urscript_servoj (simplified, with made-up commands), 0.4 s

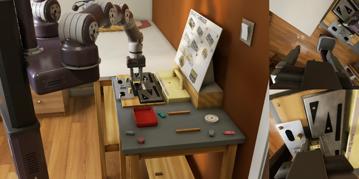R joints -39 84 5 45 0 46 -27, 479 150 45, 0 0 -100, 92 -40 0, 35. L joints 32 9 27 111 0 33 -32, 334 360 280, 0 0 -100, 0 -100 0, 94. Torso joints 822. Base. Camera -260 -1066 688, 46 77 -45, 85 -52 -1
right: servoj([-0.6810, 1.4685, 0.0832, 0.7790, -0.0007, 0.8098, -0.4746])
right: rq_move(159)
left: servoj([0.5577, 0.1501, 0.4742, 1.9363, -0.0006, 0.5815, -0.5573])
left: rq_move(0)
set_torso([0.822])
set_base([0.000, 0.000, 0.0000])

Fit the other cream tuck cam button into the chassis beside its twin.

right: servoj([-0.6762, 1.4369, 0.1078, 0.8187, -0.0005, 0.7726, -0.4806])
right: rq_move(183)
left: servoj([0.5575, 0.1479, 0.4743, 1.9383, -0.0007, 0.5811, -0.5570])
